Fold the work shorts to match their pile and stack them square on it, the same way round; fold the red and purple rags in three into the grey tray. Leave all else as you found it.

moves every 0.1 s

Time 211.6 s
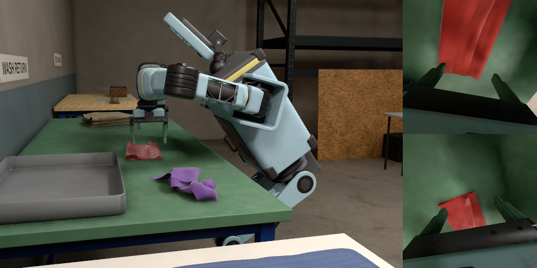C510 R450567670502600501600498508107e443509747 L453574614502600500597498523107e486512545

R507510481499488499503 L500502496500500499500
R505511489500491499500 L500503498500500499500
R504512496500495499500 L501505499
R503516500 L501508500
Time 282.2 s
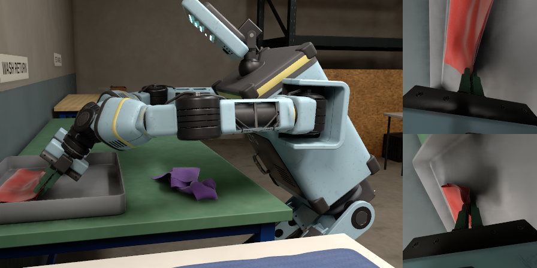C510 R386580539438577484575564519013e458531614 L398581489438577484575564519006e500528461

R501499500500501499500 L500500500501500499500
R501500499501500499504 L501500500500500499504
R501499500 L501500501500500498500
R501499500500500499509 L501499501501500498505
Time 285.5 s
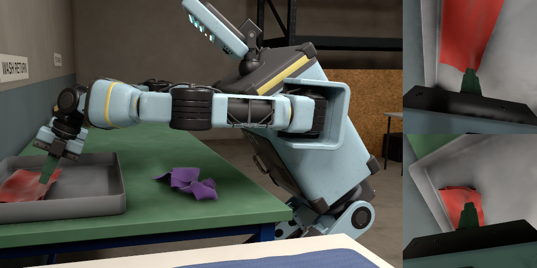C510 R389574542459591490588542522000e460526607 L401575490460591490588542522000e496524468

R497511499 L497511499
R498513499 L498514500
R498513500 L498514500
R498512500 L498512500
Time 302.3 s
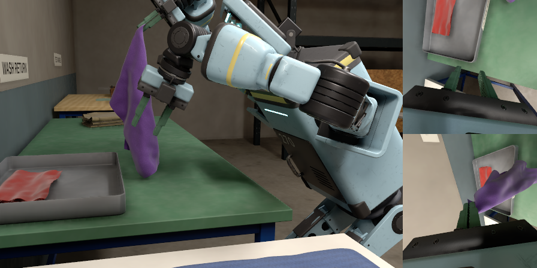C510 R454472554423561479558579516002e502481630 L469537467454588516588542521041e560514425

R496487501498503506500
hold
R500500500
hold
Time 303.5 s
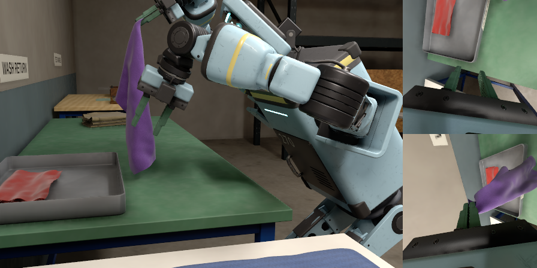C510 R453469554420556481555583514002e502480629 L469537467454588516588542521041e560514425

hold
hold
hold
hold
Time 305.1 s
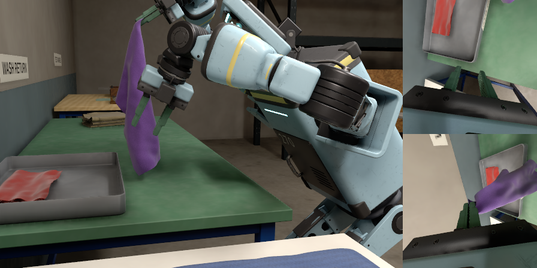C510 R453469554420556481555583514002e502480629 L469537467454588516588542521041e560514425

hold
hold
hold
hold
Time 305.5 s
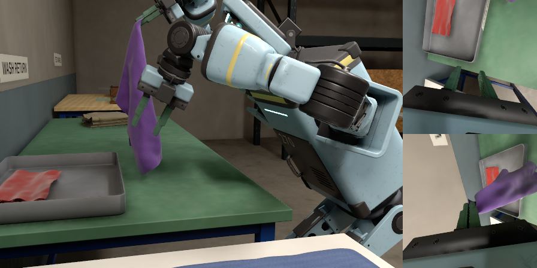C510 R453469554420556481555583514002e502480629 L469537467454588516588542521041e560514425

hold
hold
hold
hold
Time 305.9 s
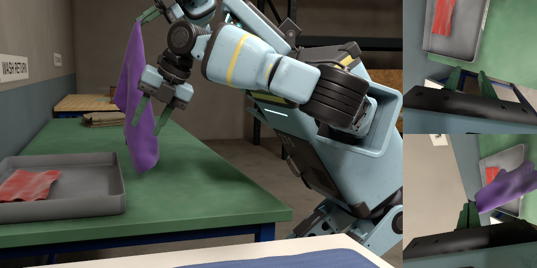C510 R453469554420556481555583514002e502480629 L469537467454588516588542521041e560514425

hold
hold
hold
hold
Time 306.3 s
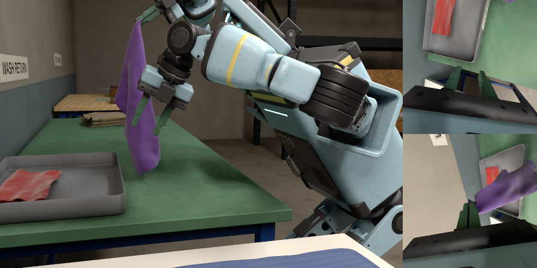C510 R453469554420556481555583514002e502480629 L469537467454588516588542521041e560514425

hold
hold
hold
hold
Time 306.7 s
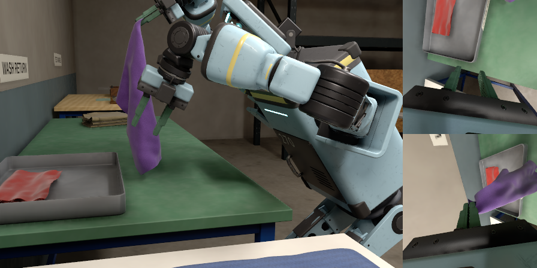C510 R453469554420556481555583514002e502480629 L469537467454588516588542521041e560514425

hold
hold
hold
hold
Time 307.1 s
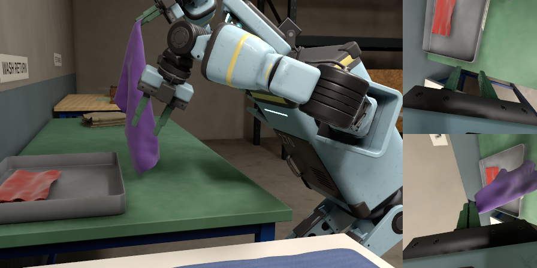C510 R453469554420556481555583514002e502480629 L469537467454588516588542521041e560514425

hold
hold
hold
hold
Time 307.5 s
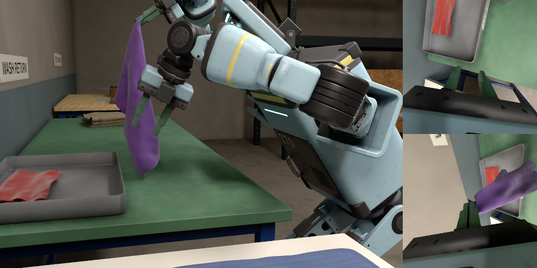C510 R453469554420556481555583514002e502480629 L469537467454588516588542521041e560514425

hold
hold
hold
hold
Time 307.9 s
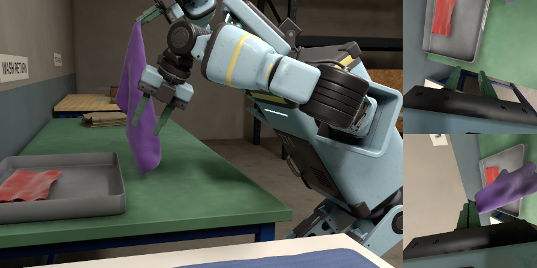C510 R453469554420556481555583514002e502480629 L469537467454588516588542521041e560514425

hold
hold
hold
hold
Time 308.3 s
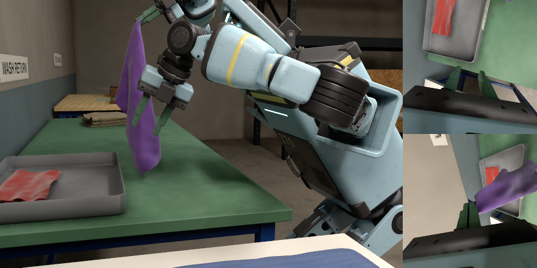C510 R453469554420556481555583514002e502480629 L469537467454588516588542521041e560514425

hold
hold
hold
hold
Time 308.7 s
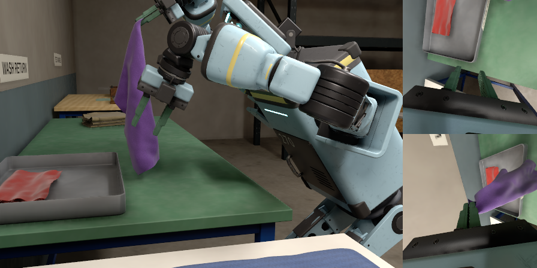C510 R453469554420556481555583514002e502480629 L469537467454588516588542521041e560514425

hold
hold
hold
hold
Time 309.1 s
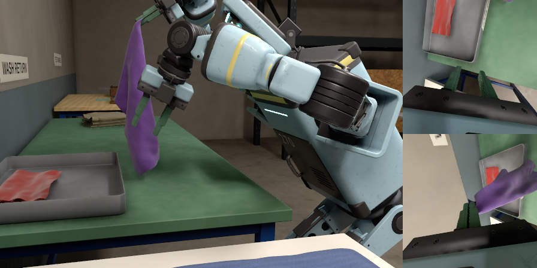C510 R453469554420556481555583514002e502480629 L469537467454588516588542521041e560514425

hold
hold
hold
hold
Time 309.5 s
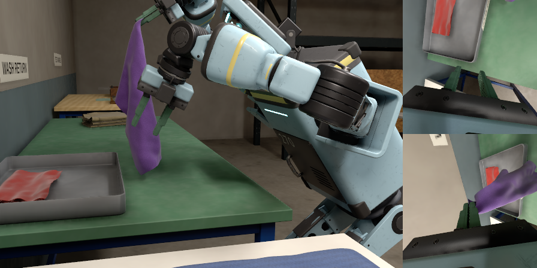C510 R453469554420556481555583514002e502480629 L469537467454588516588542521041e560514425

hold
hold
hold
hold
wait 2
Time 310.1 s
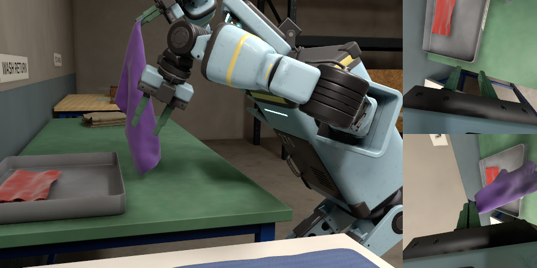C510 R453469554420556481555583514002e502480629 L469537467454588516588542521041e560514425

hold
hold
hold
hold
hold
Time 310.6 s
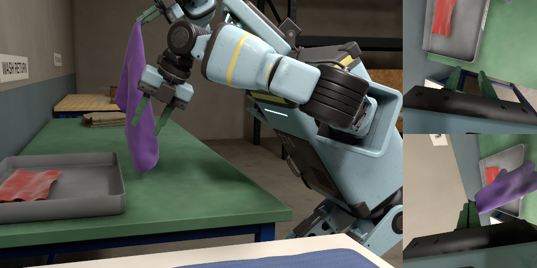C510 R453469554420556481555583514002e502480629 L469537467454588516588542521041e560514425

R500507506499503497500
R500514513499505494500
R500519519500505493500
R501521523500505493500
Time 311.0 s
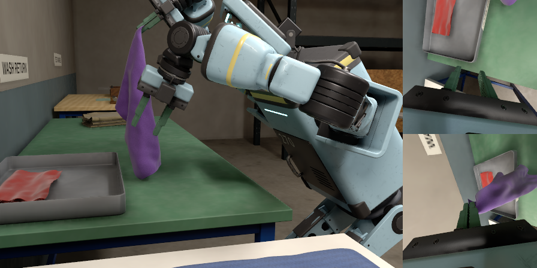C510 R453474559423561484561579510002e501482632 L469537467454588516588542521041e560514425

R501523525500505492500
R501524526500505492500
R501523526500505492500
R501522527499505492500e500509521
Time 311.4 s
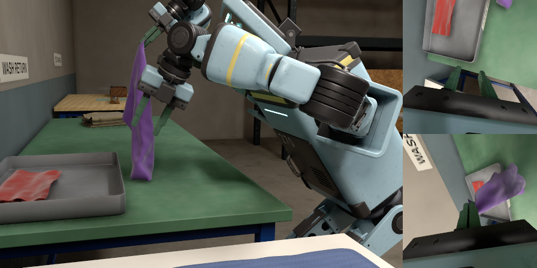C510 R454484570429570490570572505002e500487640 L469537467454588516588542521041e560514425

R502520527498505491500
R503519528497505491500
R503520529497504491500
R503519530497504491500
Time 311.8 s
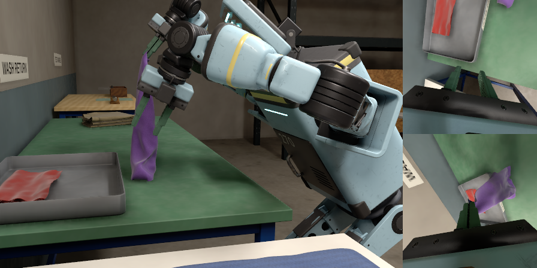C510 R455493583439579491579561496002e500492650 L469537467454588516588542521041e560514425

R504519531497505491500
R504518531497505491500
R504517531497504491500
R503516531497504491500e509510523
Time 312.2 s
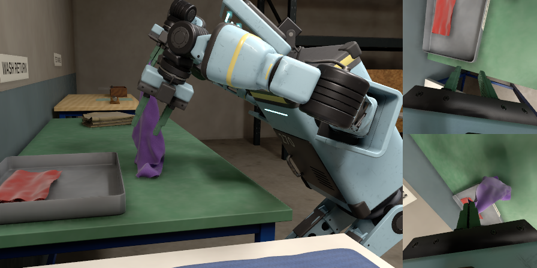C510 R457501597449586491586550488002e502499660 L469537467454588516588542521041e560514425

R502515530497504491500
R502514530497505492500
R501513531497504493500
R501512531497504493500
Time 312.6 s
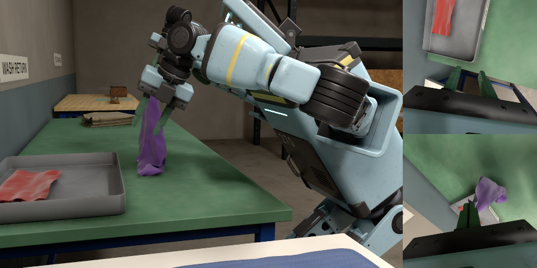C510 R458507610458590490590539481002e506504670 L469537467454588516588542521041e560514425

R500512533497504494500
R500512534497504494500
R500511534497504494500
R499511534497504494500
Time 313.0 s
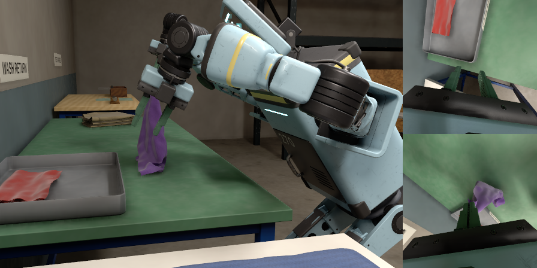C510 R458512624466593487592530474002e511509678 L469536467454588516588542521041e560514425

R499510533496504495500
R499509531496504495500e514508515
R499508528497504494500e512503511
R499506524497504494500e507504507
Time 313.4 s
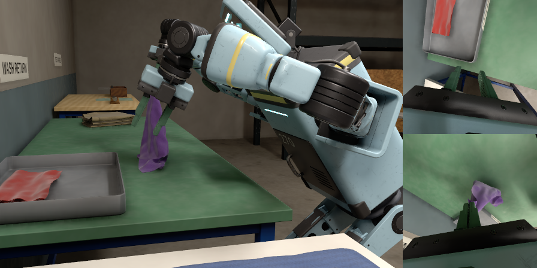C510 R457516637473595484592521467002e517513684 L469537467454588516588542521041e560514425

R499505520497504495500e506505506
R499504515497503495500
R500502509498502497500
hold
